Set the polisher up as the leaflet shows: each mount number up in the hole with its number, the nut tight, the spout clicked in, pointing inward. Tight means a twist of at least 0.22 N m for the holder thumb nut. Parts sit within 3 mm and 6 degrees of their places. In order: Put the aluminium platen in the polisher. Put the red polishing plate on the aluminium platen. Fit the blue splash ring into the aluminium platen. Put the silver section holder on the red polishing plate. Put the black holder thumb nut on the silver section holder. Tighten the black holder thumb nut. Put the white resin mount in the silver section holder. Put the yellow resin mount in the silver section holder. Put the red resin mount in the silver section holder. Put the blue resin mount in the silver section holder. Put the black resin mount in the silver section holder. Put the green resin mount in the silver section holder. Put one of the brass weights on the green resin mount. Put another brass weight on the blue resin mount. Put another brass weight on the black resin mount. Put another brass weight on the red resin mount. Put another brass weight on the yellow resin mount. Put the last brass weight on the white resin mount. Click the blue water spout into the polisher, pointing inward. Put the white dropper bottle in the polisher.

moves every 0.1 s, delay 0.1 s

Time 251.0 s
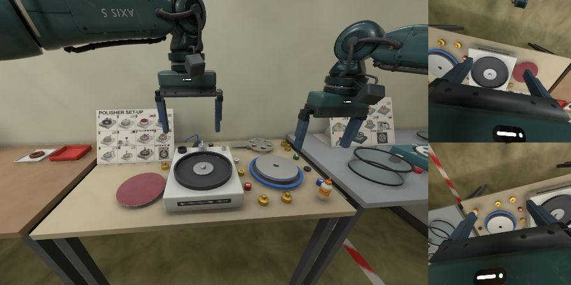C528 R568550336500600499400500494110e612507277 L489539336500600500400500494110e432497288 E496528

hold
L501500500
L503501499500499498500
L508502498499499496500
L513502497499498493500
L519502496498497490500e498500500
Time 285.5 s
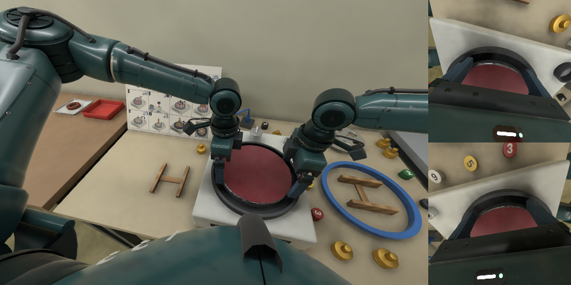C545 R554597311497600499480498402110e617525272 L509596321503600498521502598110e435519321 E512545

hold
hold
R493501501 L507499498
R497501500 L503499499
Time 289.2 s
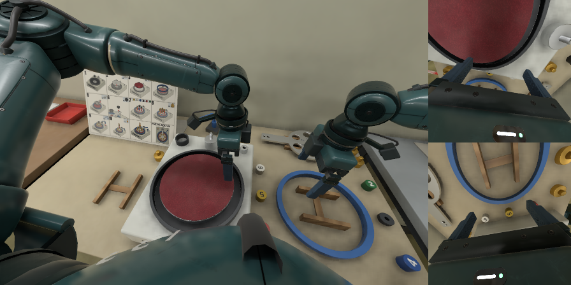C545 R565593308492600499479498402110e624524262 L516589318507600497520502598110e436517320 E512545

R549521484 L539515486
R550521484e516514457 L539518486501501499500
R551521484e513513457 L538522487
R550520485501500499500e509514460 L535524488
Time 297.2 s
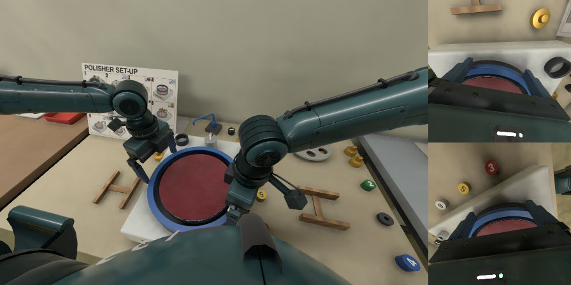C545 R518598292497600501454500411110e590518291 L462597321505600497546500589110e389529298 E512545

R505499498 L495499502
R506496497 L494495503
R505488498e505491494 L496488502
R504482502500500500460e507487492 L496481503
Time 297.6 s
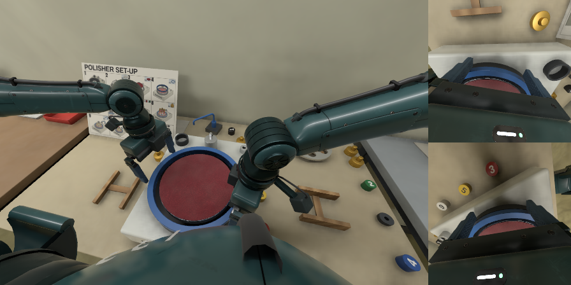C545 R519597291495600502454500411110e593518289 L461596322507600496546500589110e388529296 E512545

R513485514500499500460 L485480509501500502500
R525494528500498500460 L472484517502500503500
R532503536500497499460 L463491523502500504500
R534508537499497499460 L460497525502500504500e489503485
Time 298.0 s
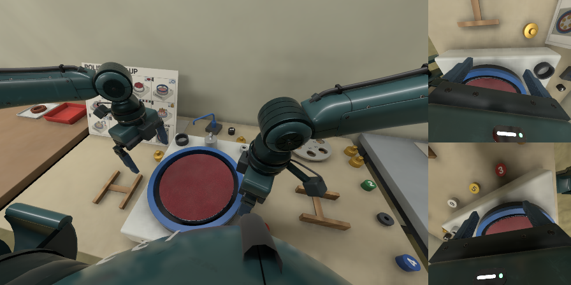C545 R525592297495600502455500410091e599516285 L454589325505600498546500589110e385529292 E512545

R535511538499497499464 L462498523502500504500
R535511538500497499500 L469497519502500503500
R534512537501497499500e509509495 L482498511501500502500
R534511538501497499500
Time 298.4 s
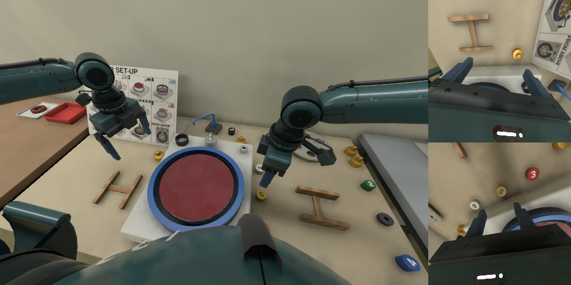C545 R539596313496600501460499409055e607522281 L439587335501600500546500589110e381530286 E512545

R534511538500497499500 L499500500
R535512538500497499500
R534511538500497499500
R534510537501497498500e497510505
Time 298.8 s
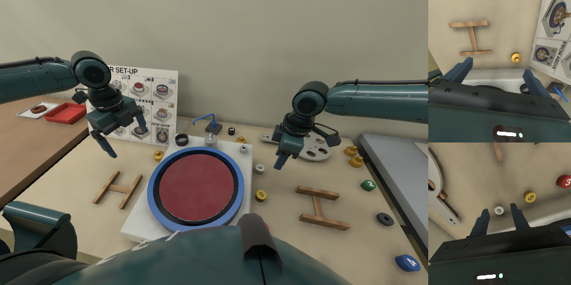C545 R554601329497600500464499407046e610526280 L437587336500600500546500589110e380531286 E512545

R533510537501496498500e494509507
R533510538500496499500e491510509
R534510539500497499500e488512511
R534510538501497499500e485514514
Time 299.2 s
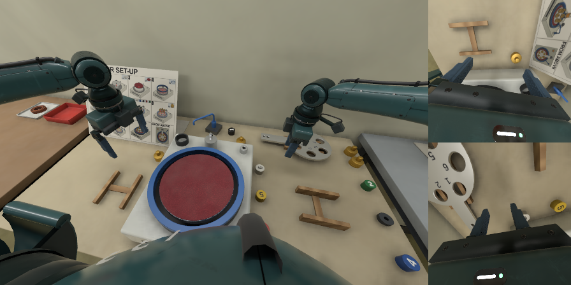C545 R568606345499600500469499405046e607531283 L437587336500600501546500589110e380531286 E512545

R534509538501497499500e481514515
R532508537501497499500
R527507532501497499500
R521506525
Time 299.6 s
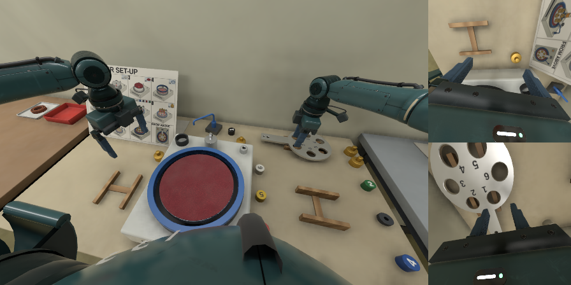C545 R583610361500600500473500404046e599538289 L437587336500600501546500589110e380531286 E512545

R511503514
hold
R499500501500500499500
hold
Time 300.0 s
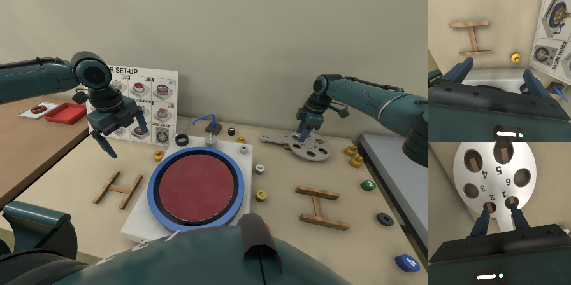C545 R589611367500600500474500403046e592542293 L437588336500600501546500589110e380531286 E512545

hold
R499509500
R499517500500499500500
R498521499
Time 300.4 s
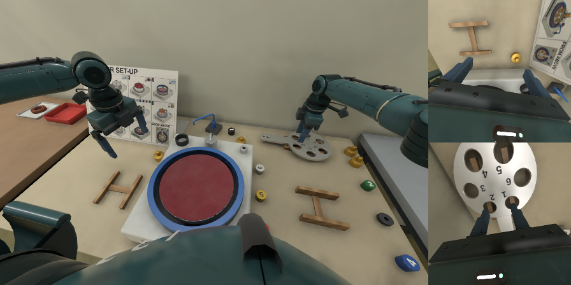C545 R588613367501600500474500403046e591543294 L437587336500600501546500589110e380531286 E512545

R498517499
R499510500
hold
hold
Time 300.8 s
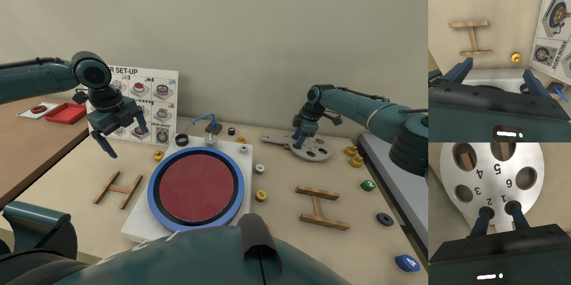C545 R588620367501600500475500403046e590547294 L437587336500600501546500589110e380531286 E512545

R500499500500500500460
R500499500500500500460
R500500500500500500460
R500500500500500500463
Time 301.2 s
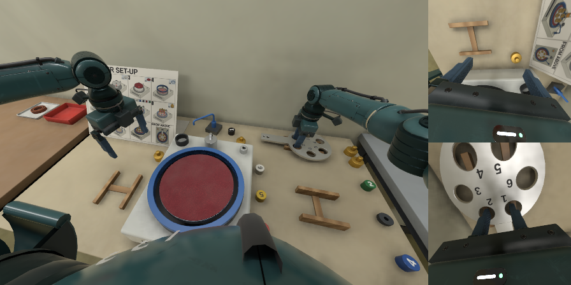C545 R588620367501600500475500403037e590547294 L437587336500600501546500589110e380531286 E512545

hold
hold
R500499500
R500491500
R498480499501501500500
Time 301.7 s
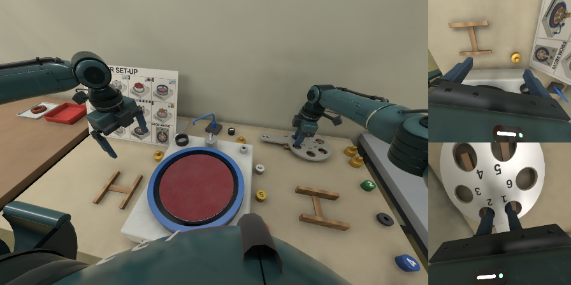C545 R588620367501600500475500403029e590547294 L437588336500600501546500589110e380531286 E512545

R488469494501508500500
R475465487500515500500e516471491
R465467482499518500500e512470493
R462470480499519500500e508473494
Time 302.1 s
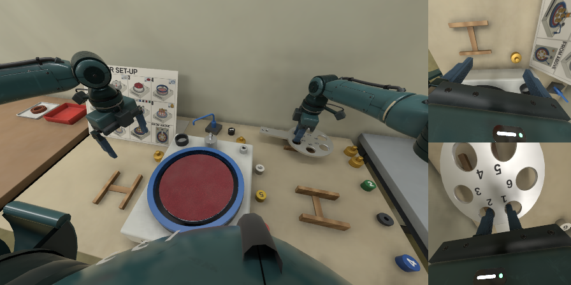C545 R583609365500600501465501406029e595539292 L437587336500600500546500589110e380531286 E512545

R460474479500519500500e506477494
R459476478500519500500e502479496
R457478478500519501500e498481498
R457479478499519501500e494483500
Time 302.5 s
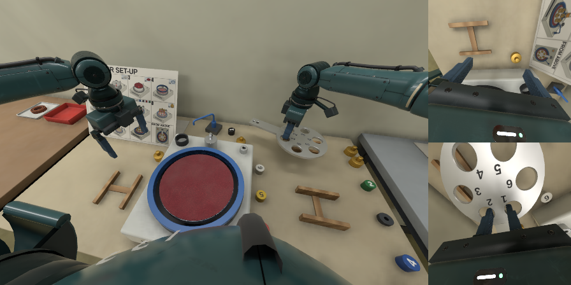C545 R566598356501600501440501420029e598529289 L437587336500600500546500589110e380531286 E512545

R457481478499520500500e491483501
R456482478500519500500e488484503
R456484477500519500500e486484503
R455486477499519501500e483485504
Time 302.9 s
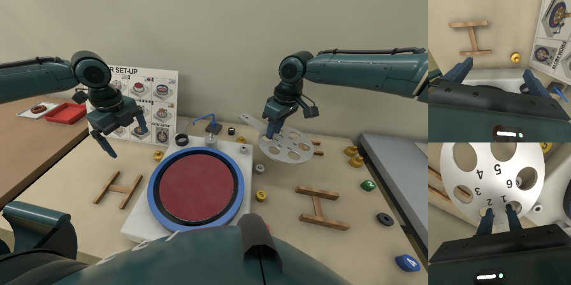C545 R548591347501600501420501440029e595522289 L437587336500600501546500589110e380531286 E512545

R455487477499519501500e480485505
R455488477500519500500e478485505
R456490477500519500500e476486505
R455492476500520500500e473488505
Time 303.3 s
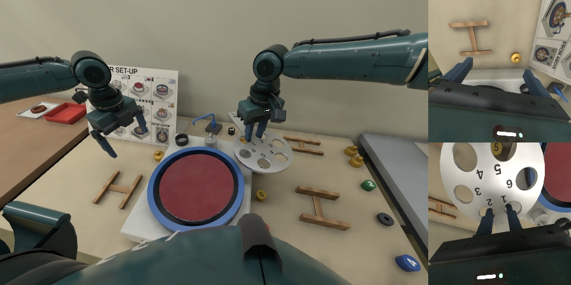C545 R529586337501600500406501466029e587515291 L437587336500600500546500589110e380531286 E512545

R455494477499520500500e471490505
R454496476499519501500e470490504
R455498477500519501500e467491504
R456502477500519500500e466494503
